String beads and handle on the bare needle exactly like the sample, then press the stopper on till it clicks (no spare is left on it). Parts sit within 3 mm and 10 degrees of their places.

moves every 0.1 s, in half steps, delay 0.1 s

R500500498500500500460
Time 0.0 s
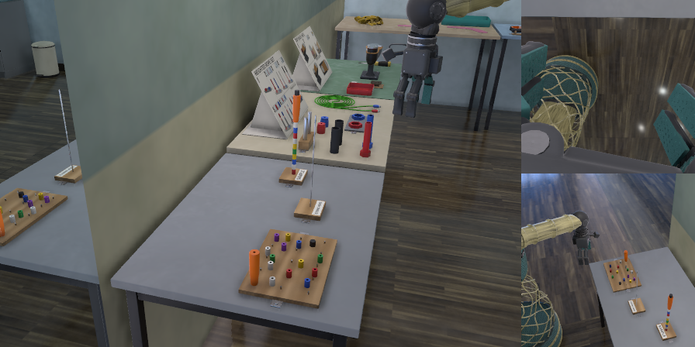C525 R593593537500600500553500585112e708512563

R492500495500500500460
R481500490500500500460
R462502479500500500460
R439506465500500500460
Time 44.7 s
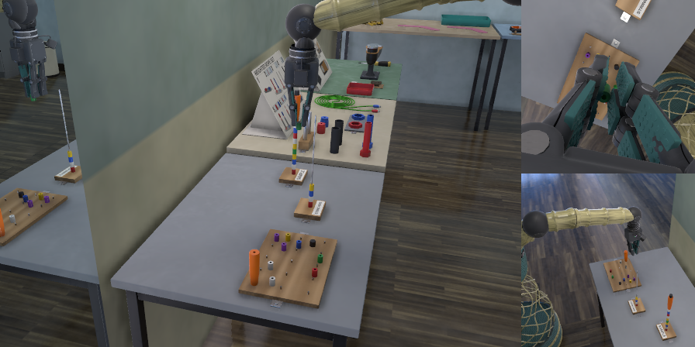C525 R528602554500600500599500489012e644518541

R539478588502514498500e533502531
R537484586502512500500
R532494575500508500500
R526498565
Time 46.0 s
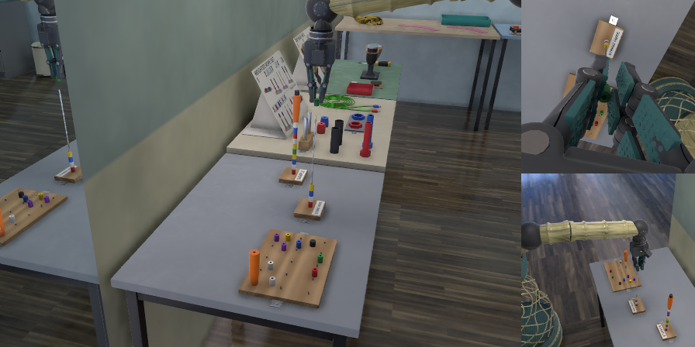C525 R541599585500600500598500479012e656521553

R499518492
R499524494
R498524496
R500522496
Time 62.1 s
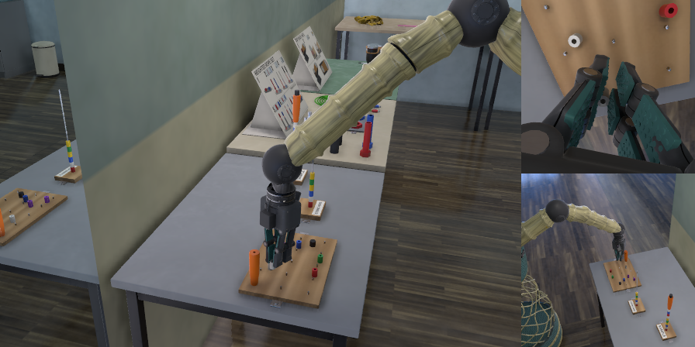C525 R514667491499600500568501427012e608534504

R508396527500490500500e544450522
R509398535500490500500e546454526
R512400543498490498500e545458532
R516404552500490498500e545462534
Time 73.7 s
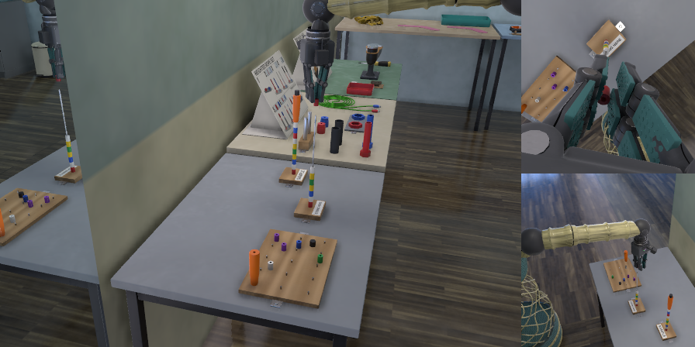C525 R539598585500600500598500522012e655526557

R500500498
hold
R500504498
R501514494
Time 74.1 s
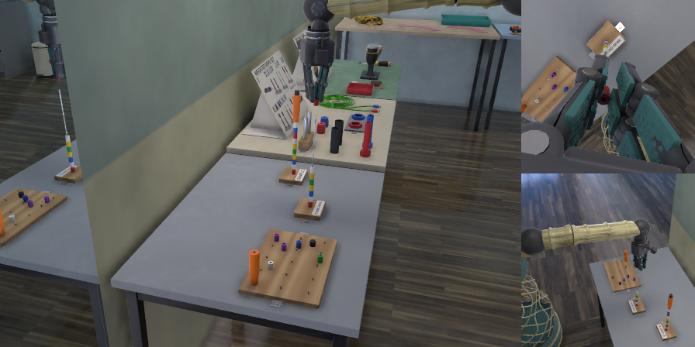C525 R539598585500600500598500522012e655526557

R501522494
R500526496
R502524496
R500520498e501512508
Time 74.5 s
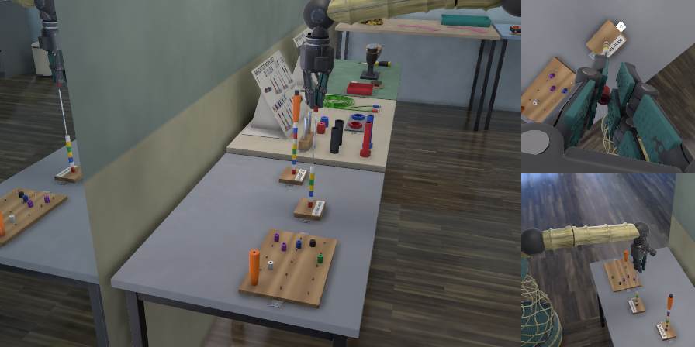C525 R539603584500600500598500522012e655527558

R500520498
R500526500
R500524500500500500510
R500520498
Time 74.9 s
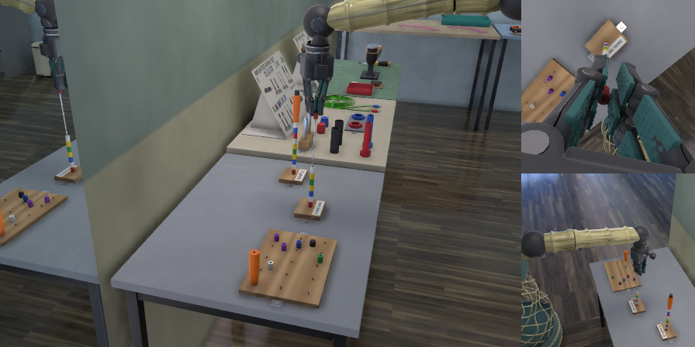C525 R539609584500600500598500522013e655529559

R500512498
hold
hold
hold
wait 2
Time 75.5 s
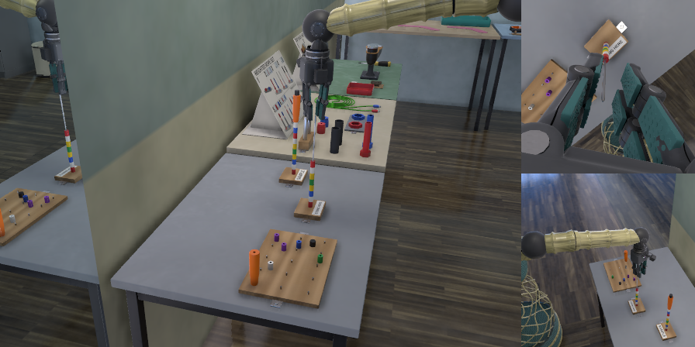C525 R539611584500600500598500522023e655530559

R500486498
R499470494
R494454473500498500500
R489450447e498476480
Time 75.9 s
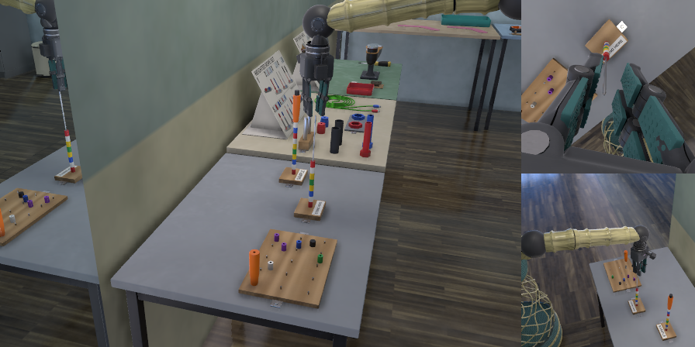C525 R539607584500600500598500522023e655528559

R483472418500494500500e492476477
R478504402500492500500e484482475
R477534398500490500500e476490476
R478554404500490498500e472500479
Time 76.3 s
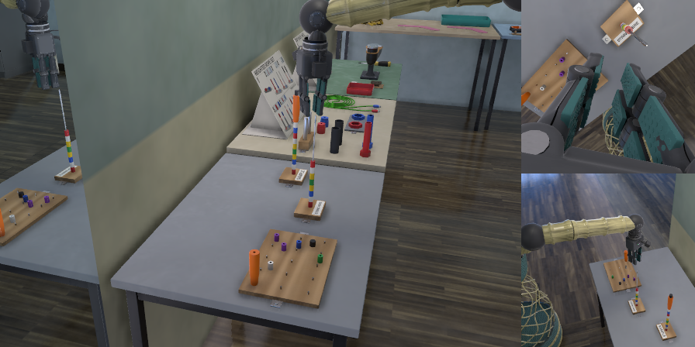C525 R536602568500600500597500526023e653523553

R481568414498490500500e469508485
R483578422498490500500e469516489
R484586432500492500500e467522491
R485592436500492500500
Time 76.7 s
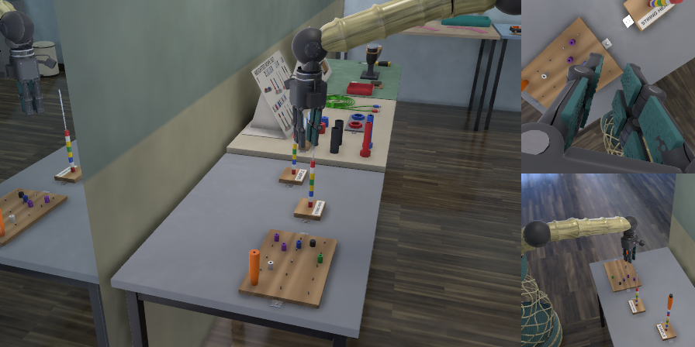C525 R531619547501600500594499534023e647524549

R487596445498490502500
R490600453498490502500e462536497
R492604459500490500500e460542499
R491606465500492500500e460546499
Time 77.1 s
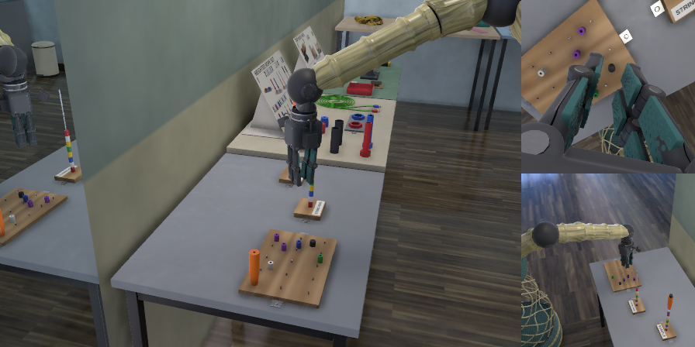C525 R529641536500600500592500540023e638531547

R492604471500492500500e462548499
R496598482500492502500e466548501
R499582490500494502500e474540502
R501568494e478534500
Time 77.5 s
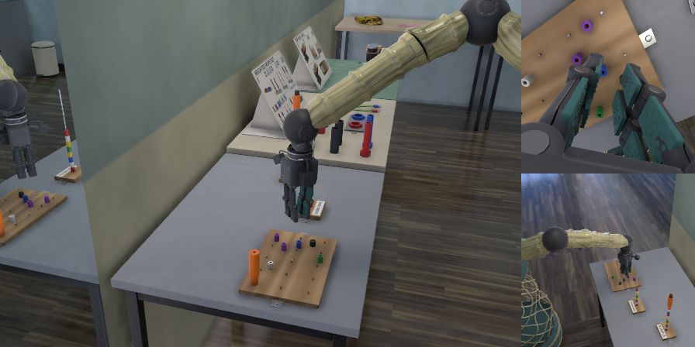C525 R527660531501600500589499545023e629541547

R498544496e486524501
R500526498
R500510500
hold
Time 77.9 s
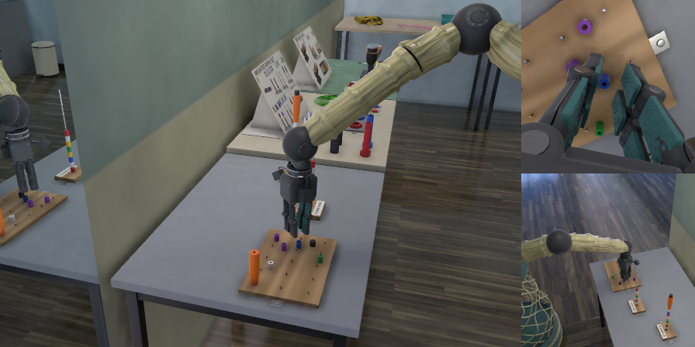C525 R527672530500600500589500546023e626547547

hold
hold
R500506500
R500516500
R500528498
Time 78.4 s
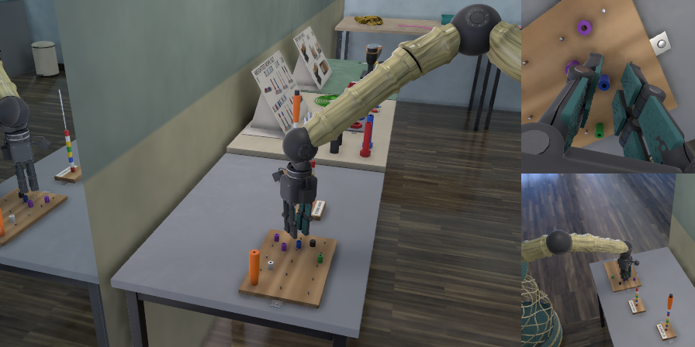C525 R527672530500600500589500546023e626547547

R500532498
R500524500
R500514500
hold
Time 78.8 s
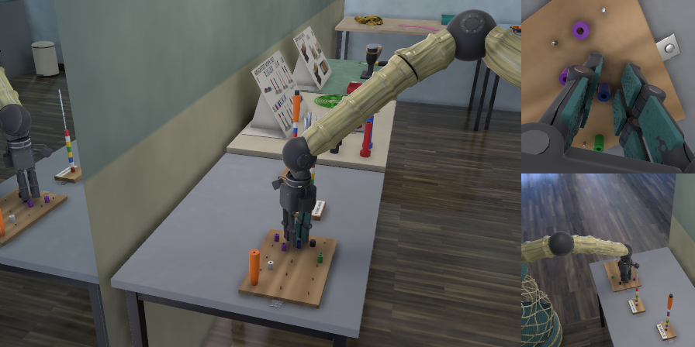C525 R527678530500600500589500546023e624550547

R500502498
hold
hold
R500500500500498500478
hold
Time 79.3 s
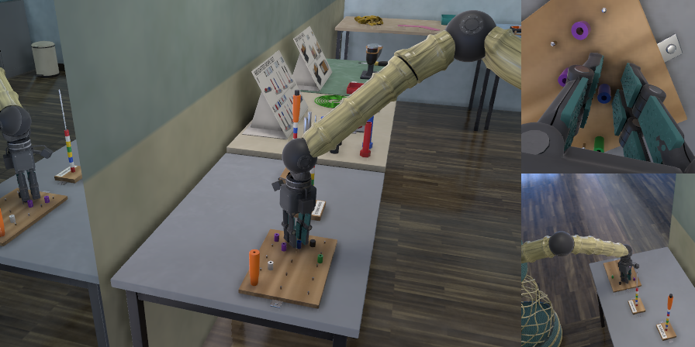C525 R527679530500600500589500546023e623551547

R500500500500500500500
hold
R500498500
R500486498
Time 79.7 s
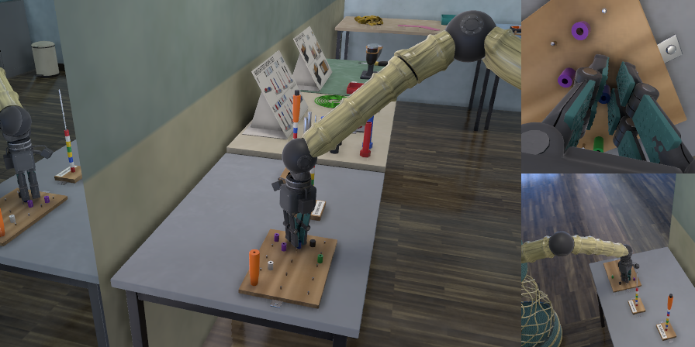C525 R527679530500600500588500547012e623551547

R500468498e510486503
R500440500e520472504
R502416502e526458502
R501400506e532450501
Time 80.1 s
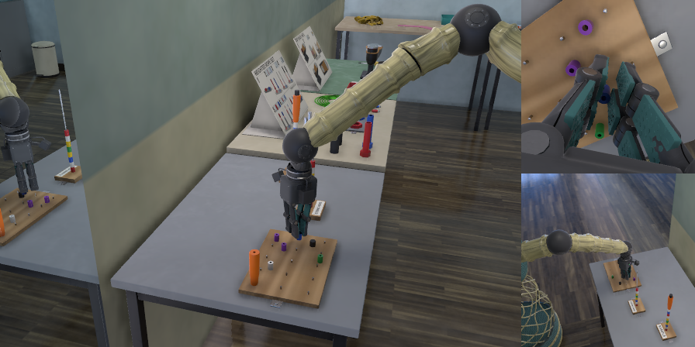C525 R527670530500600500588500547012e626547547

R501392510e534450501
R503392516e536454501
R504392520e538456503
R506394527e538460505
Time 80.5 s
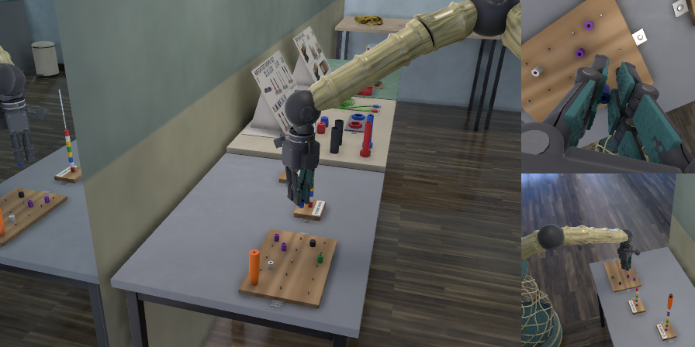C525 R527649532500600500588500547012e633536547

R507396535e538464505
R510400541e538470507
R510402549e536474507
R511408557e533478509
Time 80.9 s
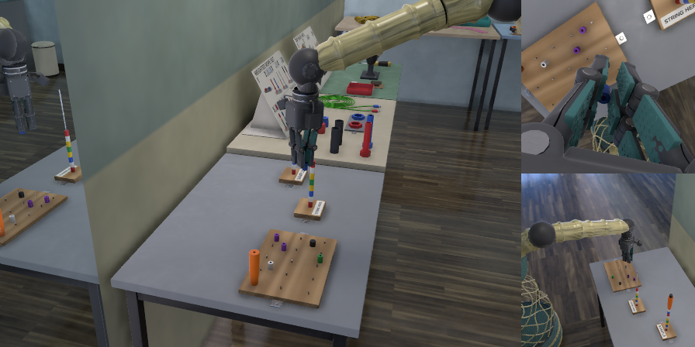C525 R529624541500600500588500547012e642528549

R512414565e531484513
R516422574e529488515
R517432582e527494516
R518446588e522504520
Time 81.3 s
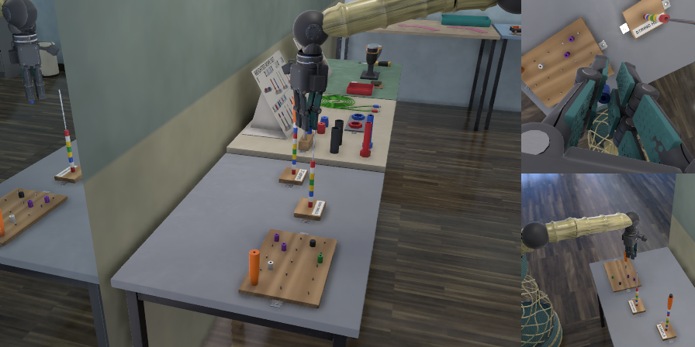C525 R532605556500600500588500547012e650524551

R518460590
R517476586
R514488573
R511498559
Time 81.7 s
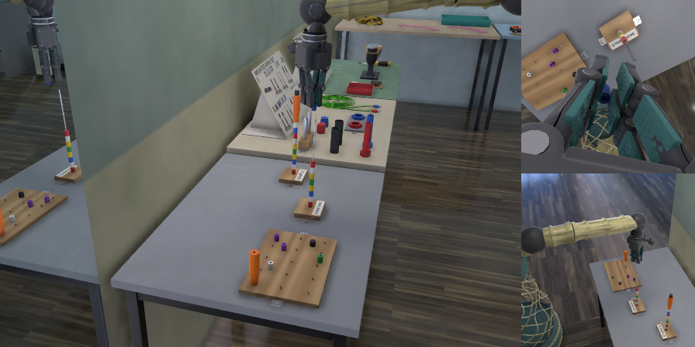C525 R536598575500600500588500547012e654526556

R510504545e505516516
R507504531
R502502518
R499500506
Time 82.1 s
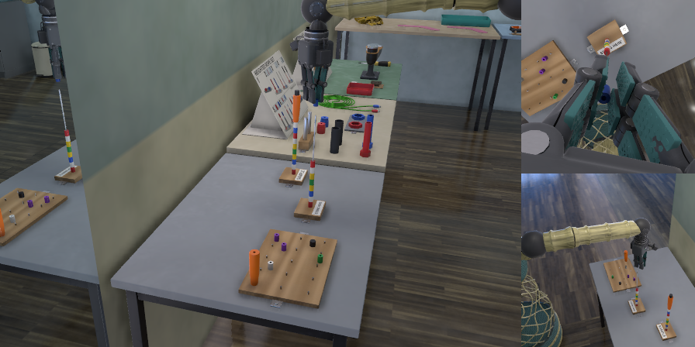C525 R538599584500600500588500547012e655529559

hold
hold
hold
R502508496
